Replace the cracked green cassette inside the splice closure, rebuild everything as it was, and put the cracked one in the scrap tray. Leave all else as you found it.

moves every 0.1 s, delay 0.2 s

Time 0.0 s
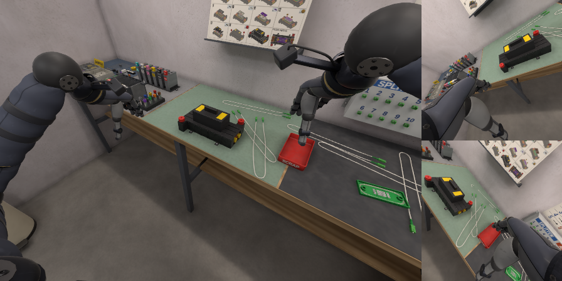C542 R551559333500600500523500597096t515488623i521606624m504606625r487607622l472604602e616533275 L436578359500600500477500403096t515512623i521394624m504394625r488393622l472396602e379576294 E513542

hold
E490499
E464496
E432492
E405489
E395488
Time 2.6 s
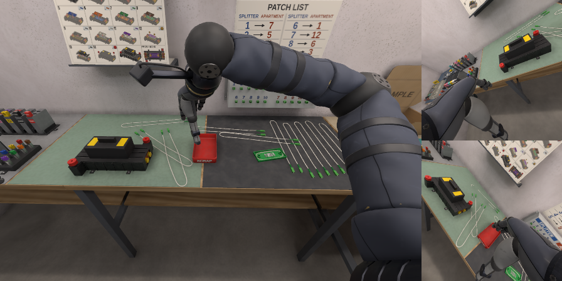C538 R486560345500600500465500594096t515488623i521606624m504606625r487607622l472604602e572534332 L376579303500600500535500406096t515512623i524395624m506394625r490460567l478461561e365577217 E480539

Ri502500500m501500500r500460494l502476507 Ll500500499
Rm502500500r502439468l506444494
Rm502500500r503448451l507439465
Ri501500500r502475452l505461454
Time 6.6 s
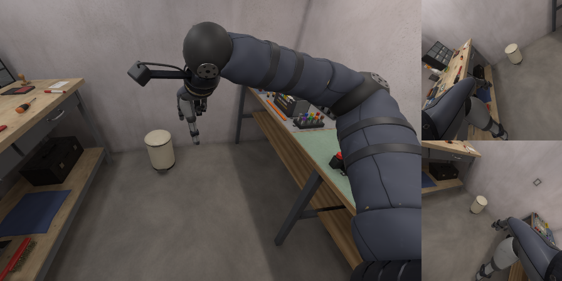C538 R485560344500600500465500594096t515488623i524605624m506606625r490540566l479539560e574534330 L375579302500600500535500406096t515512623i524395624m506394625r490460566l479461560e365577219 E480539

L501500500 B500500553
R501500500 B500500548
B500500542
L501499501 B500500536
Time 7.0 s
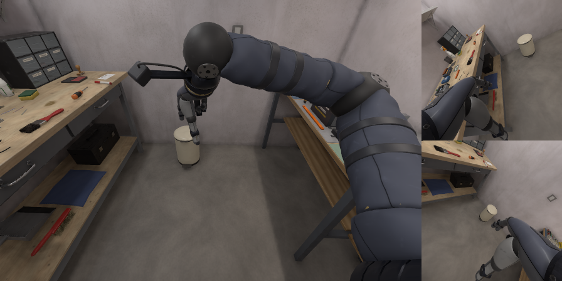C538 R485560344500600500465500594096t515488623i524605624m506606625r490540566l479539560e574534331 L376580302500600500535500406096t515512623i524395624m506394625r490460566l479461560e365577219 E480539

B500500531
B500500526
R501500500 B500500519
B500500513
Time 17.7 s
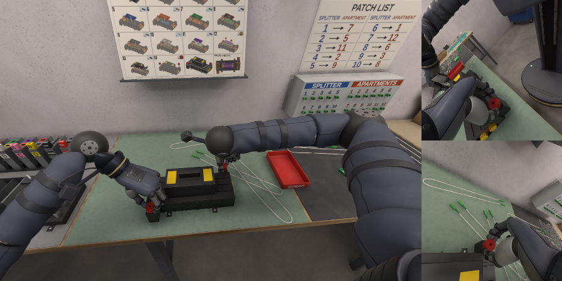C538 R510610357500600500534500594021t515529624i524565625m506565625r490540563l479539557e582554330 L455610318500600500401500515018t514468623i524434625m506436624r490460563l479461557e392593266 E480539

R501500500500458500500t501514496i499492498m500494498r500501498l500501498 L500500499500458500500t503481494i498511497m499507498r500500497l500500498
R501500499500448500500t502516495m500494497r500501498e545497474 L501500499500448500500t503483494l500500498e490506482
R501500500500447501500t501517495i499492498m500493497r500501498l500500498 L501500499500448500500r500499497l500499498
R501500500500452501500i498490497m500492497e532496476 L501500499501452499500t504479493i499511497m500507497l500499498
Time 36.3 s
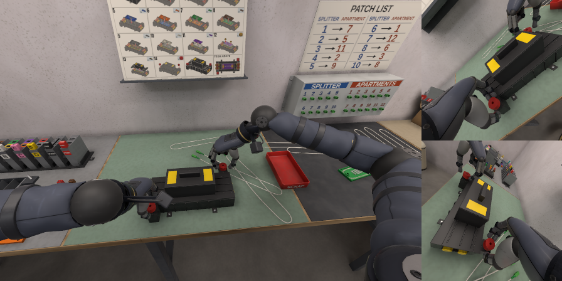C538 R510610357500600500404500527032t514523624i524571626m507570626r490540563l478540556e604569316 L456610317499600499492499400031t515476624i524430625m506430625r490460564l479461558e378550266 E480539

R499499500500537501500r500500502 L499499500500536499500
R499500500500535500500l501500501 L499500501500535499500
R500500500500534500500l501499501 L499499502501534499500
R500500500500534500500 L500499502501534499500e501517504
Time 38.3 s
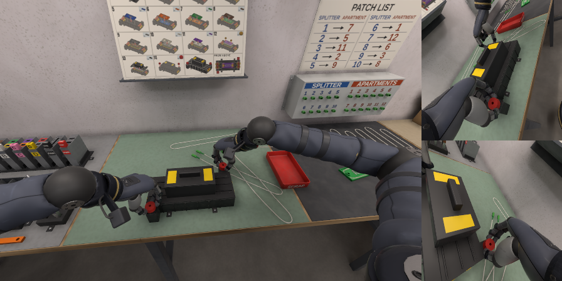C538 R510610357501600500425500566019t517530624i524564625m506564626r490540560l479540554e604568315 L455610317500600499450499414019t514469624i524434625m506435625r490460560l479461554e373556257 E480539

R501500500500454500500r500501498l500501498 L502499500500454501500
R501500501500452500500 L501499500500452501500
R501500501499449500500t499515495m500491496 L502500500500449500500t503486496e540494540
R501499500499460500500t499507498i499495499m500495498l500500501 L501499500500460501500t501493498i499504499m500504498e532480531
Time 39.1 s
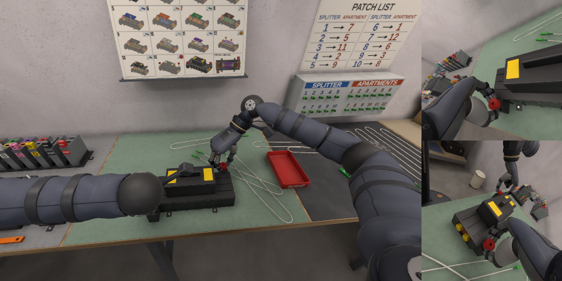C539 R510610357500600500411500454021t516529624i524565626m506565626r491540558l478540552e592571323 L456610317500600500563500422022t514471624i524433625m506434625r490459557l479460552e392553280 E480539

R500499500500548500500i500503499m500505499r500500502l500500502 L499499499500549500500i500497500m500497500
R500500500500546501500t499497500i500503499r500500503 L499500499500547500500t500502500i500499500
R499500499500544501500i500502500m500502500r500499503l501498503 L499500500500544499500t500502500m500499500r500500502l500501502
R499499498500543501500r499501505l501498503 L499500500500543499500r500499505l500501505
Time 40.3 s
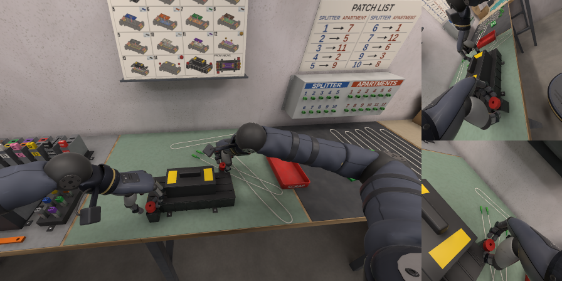C538 R510610357500600500471500596032t515524624i524571625m507570625r490540566l479538559e597575319 L455610318500600500412500452030t515476624i524430625m506432625r490460564l478461558e373550257 E480539

R498500501500535499500t500505500i500495500m500495500e465498517 L499500500500535500500m500499500
R499500499500515498500t500499500i500498500m500499500 L499501500500515500500t500501500
R501500499499487499500t501506499i499498499m500497499e512491497 L501500499500487501500t500497500i500502500m500502500r500500499
R501500499499462500500t502512496i499495498m499494497r500500497l500500497 L501500499500462501500t500491498i499505499m500505499r500500497l500500498
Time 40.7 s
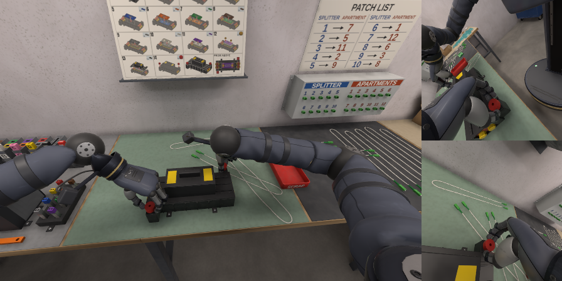C539 R510610357499600501530500596023t515527624i524565625m507565626r490540566l479539559e582577326 L456609317500600500401500510028t515473624i524429625m506431625r490460566l479461559e379561265 E480539

R501499498500454500500t501518494i499493497m499492496l501500497 L500499498501455500500t500497500i500504500m500504500r500500501l500500501
R501499499500457500500t499517495i499493498r500500497 L501499498501458499500t500503500i500503500m500504500r500500501l500500501
R501499500500459500500i499491498m500491497r500500497l501501498 L501499500500460500500i500502501m500499500
R501499500500460501500l501500498 L500500500500461500500i500503501e496486494
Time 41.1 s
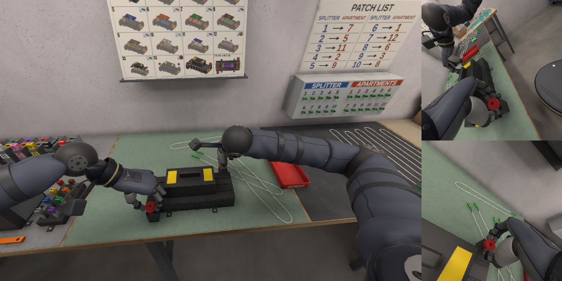C538 R510610357500600500481500598019t517530623i524564625m506564625r490540563l479539557e596572320 L455610318500600500407500462023t515470624i524433625m507432625r490460565l479461559e373558257 E480539

R502499500500461501500r500500497l500500498 L499500500500461500500t500497500i499500500m499502499
R502499501500461500500r500500497l500500498 L500500500499461500500t501489498i499503498m499507498r500500498l500500498
R501500501500459500500 L501500500500458500500t501483496i499507497m499510497r500500497l501500497
R501500501500456501500t498515495r500501498l500501498 L500500500501456500500t502484495i499508498m500510497
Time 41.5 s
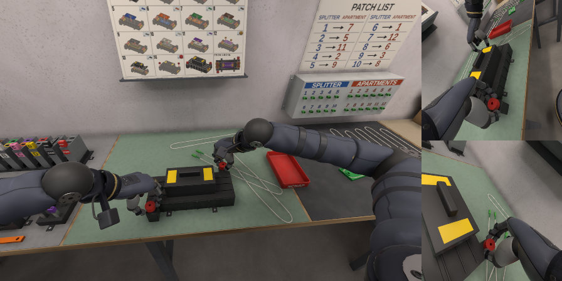C538 R510609357500600500435500576019t516530624i524564625m506565625r490540561l479540555e603569316 L455609317500600500437500422026t515473624i524434626m507432625r490460566l479461560e372554256 E480539

R502499501500455501500 L500499501501455500500i499508498r500500497l501499497
R501500501500454500500 L500499501500454500500t501486496m500510497r500500497e527503535
R501500502500452500500r500501499l500501499 L500499501499452500500l500500498
R501499502500449500500t499514496 L500500500499449501500t500486496r500500498l500500498e538498539
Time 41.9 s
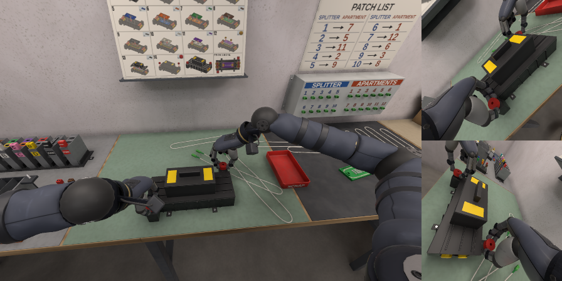C538 R510609357500600500401500514019t516530624i524564625m506565625r490540558l479541552e601569317 L456609317501600500506500400020t516469623i523435625m507434625r490460562l479460556e381557269 E480539

R501499501500460501500t499507498i499496499m500495498 L500500500500460501500t500493498i500503499m500504498r500500499l500500499e533489530
R501500501499479501500t500499500i500501500m500499500r500499501l500499501 L500499500500480501500t500500499i500499500m500499500r500500501l500500501e518487515
R500499501500493500500t500498500i500502500m500502500 L499499499t501501500i500498500m500498500
Rt500497500i500503500m500503500 L499500499500499500500t501502500i500497500m500497500
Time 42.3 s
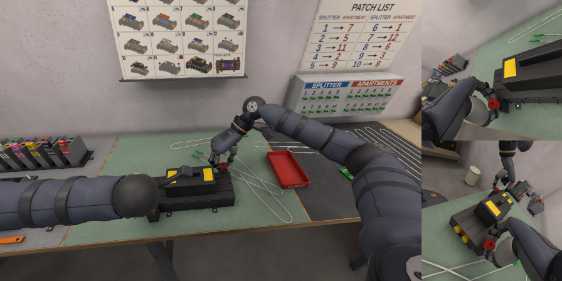C539 R510609357500600500410500456019t516530624i524564625m506565625r490541557l478541552e592571323 L456609317500600500561500421020t516469624i524435625m507434625r490460560l479460554e393556280 E480539

R500500500t500496500i500503500m500504500 Lt500502500i500497500m500497500
Ri500503500m500503500 L500500500t500502500
Rt500498500i500503500m500503500r500500501l501500501 Lt500502500i500499500
R500500500500513500500r500500503l501499504 L500500500500514500500t499503500r500500502l500500502e490489492
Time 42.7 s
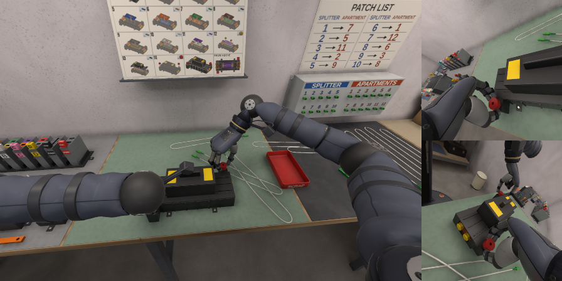C538 R510609357500600500413500451026t516527624i524567625m507568626r491540558l478540553e591571324 L456609317500600500565500424026t516472624i524432625m507431625r490460562l479460556e394554281 E480539

R500500500500535500500t499499501m500501500r500499504 L499500500500535500500t499503501e473483477
R501499499500547500500l500500503 L499498499500547500500t499503501i500499501r500500502l500501502
R500498497500548500500r500500502l500500503 L500498498500548500500r500500502l500500502
R499500498500546500500r500500502l500500502 L499500499500547500500i500499500e469496463
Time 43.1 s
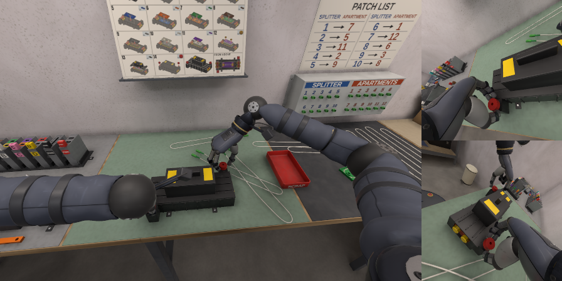C539 R510610357500600500404500474031t516524624i524570625m507571626r491540561l479539556e596571320 L456610317500600500545500410030t516475624i524431625m507429625r490460563l478460557e389550276 E480539

R499500500500545501500l500500502 L499500501500545499500r500500502
R500500500500544501500r500500502l500500501 L500500501500544499500e483494474
R500499500500541501500e497502501 L500500500500541499500
R499499500500538500500 L499499500500538499500
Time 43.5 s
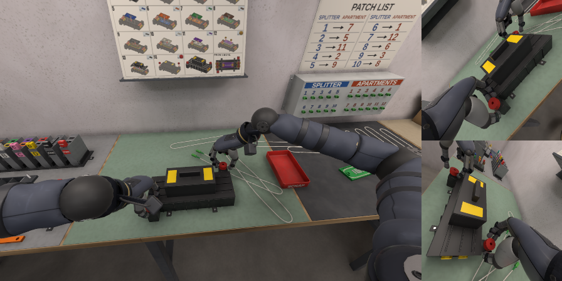C538 R510609357500600500413500550032t515524625i524570625m507571626r491539564l479539559e605567314 L456609317499600499468499405032t515476625i524430625m507429625r490460565l478461559e375547260 E480539

R499500500500536500500r499501501 L499499501500536499500
R499500501500535500500 L499500502500535499500
R500500500500535500500t500499500 L500500501501535499500e502516505
R500500500500536500500t500505500i499497500m500496500 L503500499500537499500t500496500i500502500m500503500e505530510
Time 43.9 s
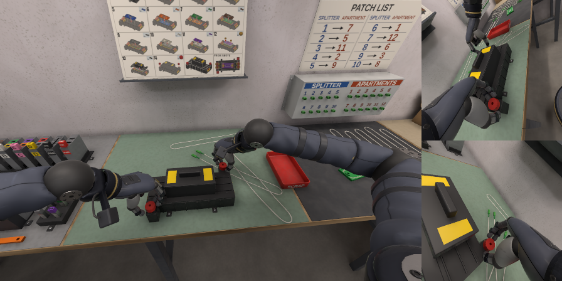C538 R510609357500600500448500585032t515524625i524570625m507571626r490539565l479539559e602570317 L455609317499600499426499433032t515476625i524430625m507430625r490460566l478460559e373546257 E480539

R501500500500542500500t500506500i499495500m500494500 L503500500500543500500t500494500i500504500m501500500e512538519
R500501501499547499500t500506500m500494500e456509522 L501500501500547500500t500494500m500501500
R498500501499534499500t500504500i500495500m500495500e467499516 L500500500500534500500t500495500i500504500m500499500e515515520
R499500500500512499500t501506498i500498499m500498498 Lt500500499i500504500
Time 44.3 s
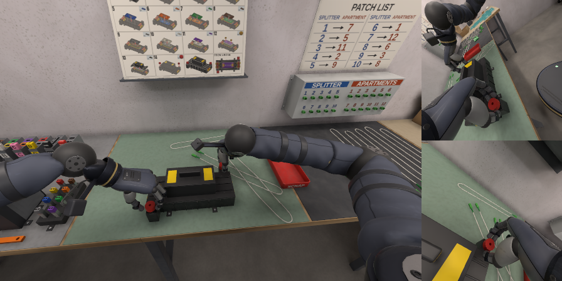C538 R510609357499600501503499600026t515527625i524568625m507568626r490540566l478539559e590575324 L455609318500600500401500483027t515474625i524431625m506432625r490460566l478460559e375556262 E480539

R501500499500484499500t503514496i500496499m499495498r500501498l501500498e516492495 L500501499500484501500i500504500
R501500499499461499500t502515495i499496498m499495497r500500497 L501500499500460501500t500494498i499501499m500503499
R501499500500455500500t501514496l501500497 L501499499501455500500t500489498i499502499m500505499r500500497l501500498
R501499501500458500500t500515496i499493498m500494498r500500497 L500499500501459499500
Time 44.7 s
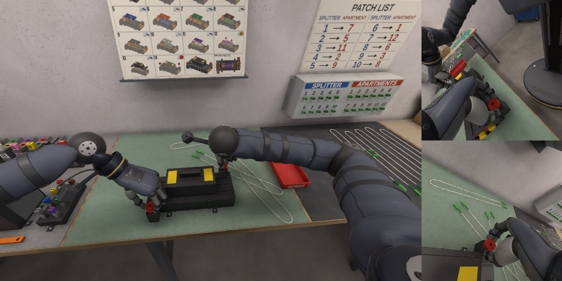C539 R510610356500600500521500598021t515528625i524565625m506565625r490540565l479540559e585574326 L455610318500600500400500502024t516472624i524435625m506432625r490460566l478460559e378560264 E480539

R501499501500461500500t499516495i499492498m500493497r500500497l501500498 L500499500500462499500t501490498i499503500m500505499l501500497
R501499501500462501500t499517495i499491498m500492497l500500498 L500500500500462500500t501489497i499505499m500506498r500500497
R501499501500462501500r500500497l500500498 L501500501500462500500t501488496i499506498m499507497l500500498
R501499501500461501500l500500498 L500500501499461500500i499506498r500500497l500500498
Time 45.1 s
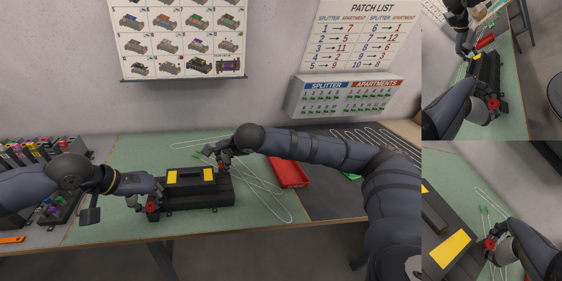C538 R510610357501600500460500591020t516530624i523565625m506565625r490540562l479540556e599570319 L455610317500600500418500443021t515469624i524434625m507432626r491460563l479460557e372556256 E480539

R500500501499458500500r500501497l500501498 L500500501500458500500t501488497r500500497l500500498
R500500501499456500500 L500500501500456500500t501487496l500499498
R500499501500455501500 L500499501500455500500t501488497r500499497l500499498
R501500501500454501500t499516495r500501499l500501498 L500500501500454501500t501486496i499507498m500507497l500499498
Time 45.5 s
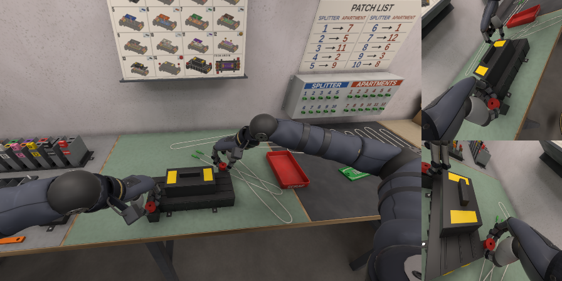C538 R510610357501600500415501553020t515530624i524565625m506565625r490540559l479540553e605568315 L456610317500600500464500407020t516469624i524435625m506433625r491460560l479460554e374556259 E480539

R500500501500452500500 L500500501500452501500t500489497i499505499m500506498l500499498e533506538
R500500501500450500500t499515495 L500500500500449500500t500487496i499506498r499499499e539493539
R500499501500461501500t500507498i500496499m500496499l500500501 L499499500500460501500t500494498i500503499m500503499e532480530
R500499500500480500500t501500500i500501500m500500501r500499500 L499499500500480501500t501500500i500499500m499500500r500500501l500501501e517482515
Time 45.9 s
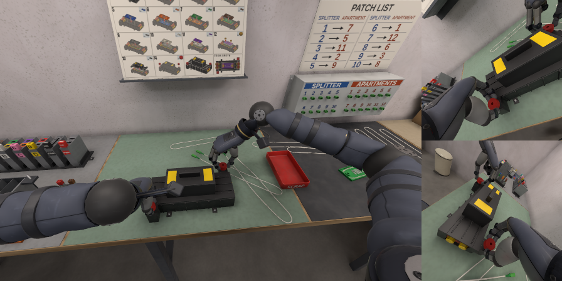C538 R510610357500600500401500486020t515530624i524565625m506565625r490541557l478541551e598570319 L456610317501600500532500405020t516469624i524435625m506433625r491460557l479459552e385560274 E480539

R500499500501507499500t500498500i500502500m500502500 L499499499500507500500t501501500i500498500m500498500e495482496
R500500499501534499500t500497500i500503500m500503500 L498500499500534500500t501502500i500496500m500497500
R500500499500547500500t500497500i500504500m500504499 L498499499500547500500t500503500i500496500m500496500
R500499499500548501500t500497500 L499499499500549500500i500498500m500499500
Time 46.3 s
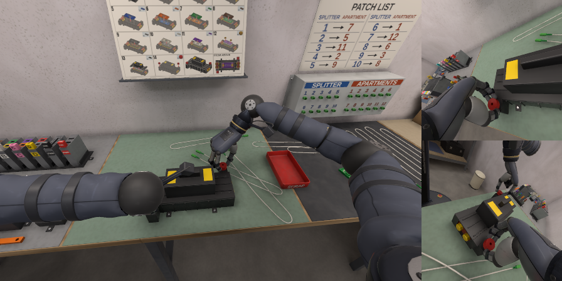C539 R510609357500600500406501465024t515528624i524567625m506567626r490541557l478541552e596570321 L456609317500600500553500415023t516471624i524434625m505432625r491459558l478460552e389550277 E480539

R500500500500546501500e521488485 L499500500500547500500t499502500
R499500499500544500500t500497500r500500502l500500502 L499500499500545500500t499503500r500500502l500500502
R499499499500543500500r500501505l501498505e504501496 L500500499500544499500i500499500r500500504l501501504
R499500499500540501500r500500505 L500500500500541499500m501500500l500501503
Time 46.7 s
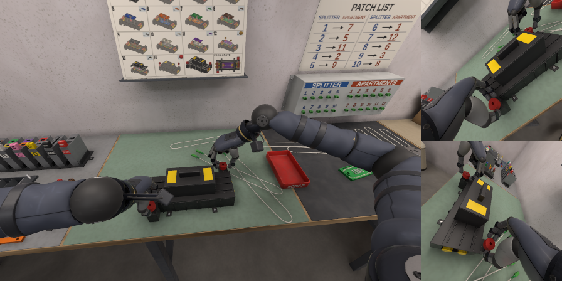C538 R511609357500600500404500527029t515526624i524570625m506570625r490541557l478541552e604567315 L456609318499600499493499400028t516473624i524431625m506430625r491459558l478460552e378550266 E480539

R499500500500537501500l500500503 L499499501501538499500
R500500501500536500500r500500502l500500502 L499499501501536499500t500501500r499500502l500500502
R500500501500536500500r500500502l500500502 L499499501500535499500
R499500500500535500500m501500500 L500500501500535499500r500500502
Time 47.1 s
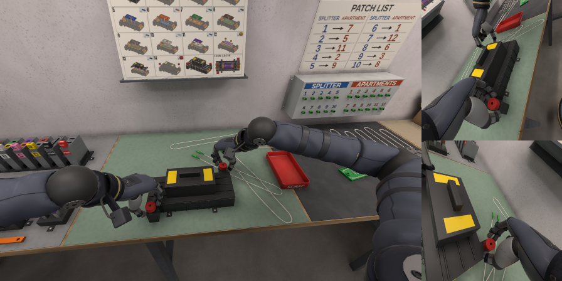C538 R510610357500600500436500577032t515524624i524571625m506570625r490541562l478540557e604569315 L455610317499600499437499423031t515476624i524430625m506430625r491459562l478461556e373548257 E480539

R499500500500536499500t500502500i500497500m501498500r500500503l501499502 L503500500500537499500t500498500i500499500m500501500r500500503l501500503e505526510
R501500500500541499500t500505500i500495500m500496500e464509521 L504500499500543500500t500495500i500499500m501498500e512540517
R501500500499547500500i500495500e458506522 L501500500500548500500e519532524
R499500500500535500500t500504500i500495500m500496500e467499516 L500500500500536500500t500496500
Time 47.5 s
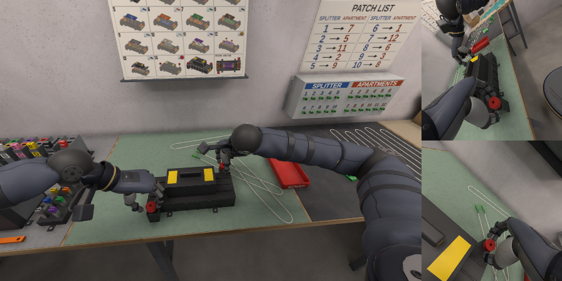C538 R510609357500600500484500599031t515524624i524570625m506570625r490541564l478539559e595573321 L455609318500600500406500465031t515476624i524429625m506431625r490460564l479461558e374553259 E480539

R499501500500515499500t500499500i500496500m500496500 L500500500500515500500t499500500
R501500500499487499500t501502500i500499500m501500500e511491497 L500500499500487500500t500495499i499502500m500503500r500500499l500500499
R501500499499462499500t502510498i499497499m500498499r500500498l500501498 L500500499500462501500t501489497i499506500m499506499r500500497l500500497
R501499499500455500500t501517496i499494498m500495498r500500497l500500497 L500499499500454501500t502482494i499509498m499509497
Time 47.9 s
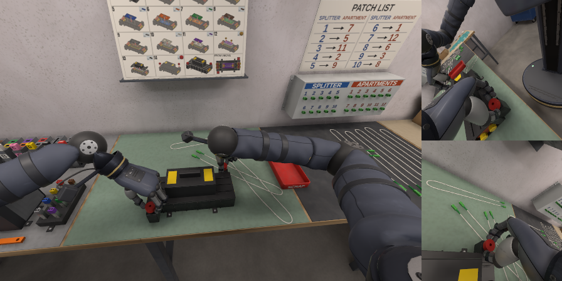C539 R510610357499600501532499595023t514526625i524564626m506565625r490541566l479539560e582574327 L456610318500600500401500513027t515472624i524428625m507431625r490460566l479461560e380562266 E480539

R501499499500457500500t501519494i499491497m499493497l501500497 L501499498501457500500r500500497
R501499500500459500500i499489496m499492497r500500497l501500497 L502499499501460499500t503484495i500507498m500508497r500500497l501499498e492486487
R501499500500461501500t500517495i498488497r500500497e525494482 L502498499501462499500l501499498e496484494
R501499500500463501500l500500498 L502499499500463500500i499506499r500500497l501499498
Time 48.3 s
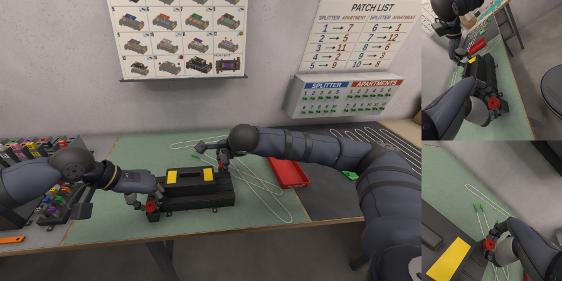C538 R510610357501600500467501594019t516530624i524565625m506564624r490541563l479539557e600568319 L455610318499600500414499449019t514468623i523433624m506434624r490460563l479461557e372556256 E480539

R501499500500462501500r499500497l500500498 L502499499500463500500r500500497l500500498
R501499500500460501500 L502499500501461500500
R501499500500458501500t500517495r500501497l500501498 L502499500501458500500r500499497l500500498
R501500501500457500500 L502499500501456500500e520504529
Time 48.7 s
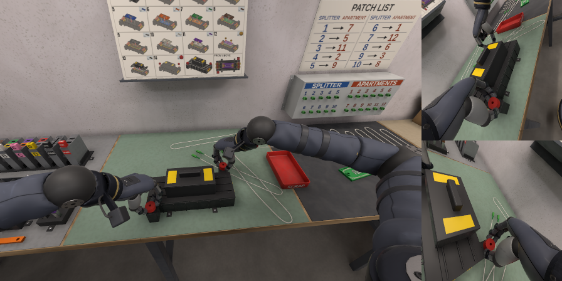C538 R510610357501600500426500567019t515530624i524565626m506564624r490540560l479539555e604567315 L455610317500600499448499414019t514468623i523433625m506434624r490460560l479460554e373554257 E480539

R501500501500456500500 L502499501500456501500
R501500501500454500500i499488496r499501498l500501498 L502499501500455501500r500499499l500499498
R501500501500451500500 L502499501500451501500e537503539
R501499501499456501500t500510497i499493498m500495499r500500499l500500499e481503512 L501499501500455501500t502491497i500504499m500504498l500500499e536490534
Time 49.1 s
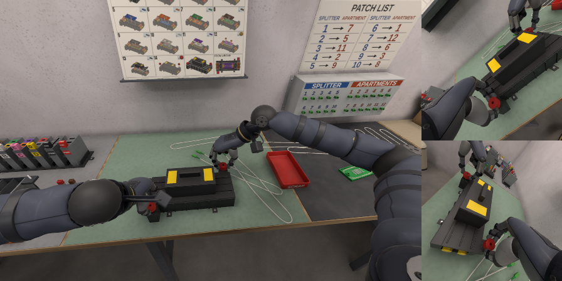C538 R510610357501600500400501509019t514530624i524565626m506564624r490541558l479540553e602568317 L456610317501600499510499401019t515468623i523433625m506435624r490459557l479460552e380556268 E480539

R501499501499473501500t500502500i499499500m500499500r501500501l500499501 L501499501501473501500t500498500i500501500m500501500l500501501e523484521
Rt500499500i499502500m500501500 L500498501501490501500t500501500i500499500m500499500r500501501
R500500500500498499500t500497500i500502500m500502499r500500501 Lt501502500i500497500m500497500
Rt500496500i500503500m500503500 Lt501502500i500496500m500497500
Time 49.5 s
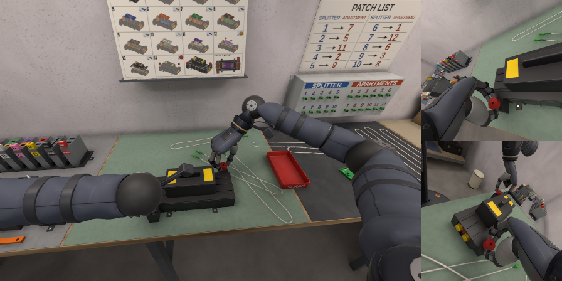C539 R510609357499600500412499452020t514530624i524566626m506565625r490541557l478541551e592569324 L456610317501600500564500423020t514469624i524433625m506434624r490458557l478459551e393554281 E480539

Rt500495500i500505500m500505500r500499502l501500502 Li500498500
Rt501496500i500503499m500505500l501499502 Li500501500
Rm500502500r500499506l501499505
R500499499500508500500 L500500500500508500500i500502500
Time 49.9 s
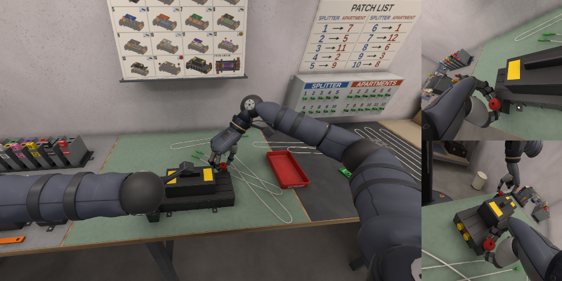C538 R510610357500600500413500451030t514525624i524570626m506569625r491541559l479540553e591569324 L456609317500600500565500424027t514472624i524430625m506431625r490459558l478460552e394554281 E480539

R500500500500529500500m501499500 L500500500500528500500e478491482
R500500499500545500500r499500502l500500502 L500500499500544500500
R500499498500548500500r499500502 L499499498500549500500
R499498498500546500500l500500502 L499499499500547500500e468496463
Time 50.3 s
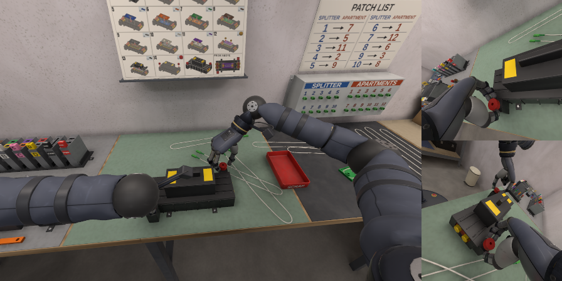C539 R510610357500600500405500469032t515524624i524571625m506570625r491540564l479539557e595569321 L456610317500600500550500413026t514472624i524432625m506431625r490459558l478460552e390552278 E480539

R499500499500544501500 L499500500500545499500t500503500i500499500r500500502l501500502
R500500500500543501500r500500501 L500500501500544499500t500504500m500499500l501501505e481490472
R500499500500541500500e499510498 L499499500500541499500r500501506
R499500499500538500500e491521503 L499499500500537499500i500499500
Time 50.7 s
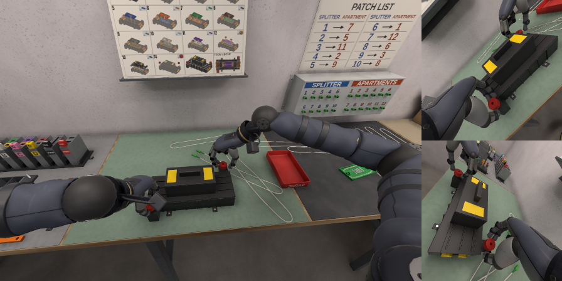C538 R511609357500600500407500537032t515524624i524571625m507570625r490540565l479539559e605566315 L456609317499600499481499402026t515473624i524432625m506431625r490459558l478460553e377549263 E480539

R499501500500535500500 L499501501500535499500r500500504l500500503
R500500502500535500500 L499500502501534499500r500500502l500500502
R500501501500535500500 L499500501501534500500r500500502l500500502
R499501499500535500500 L502499499500536500500m501498501e503522508
